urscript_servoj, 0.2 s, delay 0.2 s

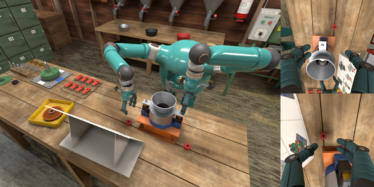R joints 125 65 -83 93 106 -91 -126, 545 -178 122, -1 0 -100, -100 0 1, 49, tips 0 -34 145, 12 33 147, -12 33 146. L joints 149 57 -93 84 -58 97 57, 515 109 262, 1 1 -100, 100 0 1, 92, tips 0 57 146, 12 -52 147, -12 -52 147. Torso joints 372. Base. Camera 1025 134 726, -68 -34 -66, -44 90 -1
servoj([2.1822, 1.1399, -1.4418, 1.6163, 1.8460, -1.5951, -2.1913]) # right
rq_move(155) # right
set_thumb([0.000, -0.034, 0.145]) # right
set_index([0.012, 0.033, 0.147]) # right
set_middle([-0.012, 0.033, 0.146]) # right
servoj([2.6055, 0.9980, -1.6247, 1.4623, -1.0130, 1.7016, 0.9998]) # left
rq_move(70) # left
set_thumb([0.000, 0.057, 0.146]) # left
set_index([0.012, -0.052, 0.147]) # left
set_middle([-0.012, -0.052, 0.147]) # left
set_torso([0.372])
set_base([0.000, 0.000, 0.0000])

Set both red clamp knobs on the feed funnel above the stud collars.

servoj([2.1332, 1.1004, -1.4526, 1.5609, 1.8048, -1.5543, -2.2223]) # right
rq_move(154) # right
set_index([0.012, 0.034, 0.147]) # right
servoj([2.4921, 1.1249, -1.6586, 1.5296, -1.1060, 1.6230, 0.8933]) # left
rq_move(127) # left
set_thumb([0.000, 0.044, 0.146]) # left
set_index([0.012, -0.033, 0.147]) # left
set_middle([-0.012, -0.033, 0.147]) # left
set_base([0.000, 0.000, 0.0003])
